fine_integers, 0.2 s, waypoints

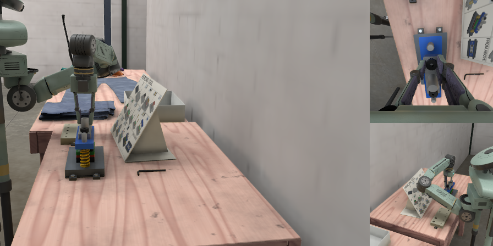R 322 -416 150, 0 0 -100, 89 -45 0, 25. Base. Camera -191 -1710 497, 56 79 -25, 82 -58 4
32232,-41597,15043,-26785,-16413,-83,2495,0,0,0

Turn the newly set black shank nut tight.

32235,-41711,15047,-29888,-9710,-82,2045,-9,-18,0
